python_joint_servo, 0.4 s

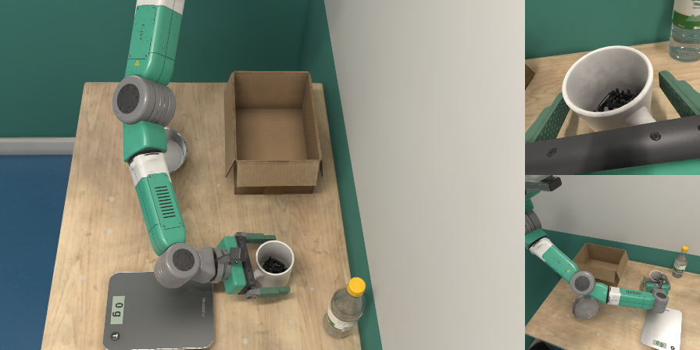R joints 20 53 -64 41 117 -79 80, 572 205 56, -17 91 -38, 98 19 0, 110. Torso joints 172. Camera 1082 84 1163, -55 8 -83, 5 100 6
arm.servo_j([0.351, 0.927, -1.126, 0.718, 2.040, -1.381, 1.404])
arm.gripper.move(0.110)
torso.move(0.172)

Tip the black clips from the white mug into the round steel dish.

arm.servo_j([0.348, 0.927, -1.125, 0.711, 2.039, -1.380, 1.400])
arm.gripper.move(0.070)
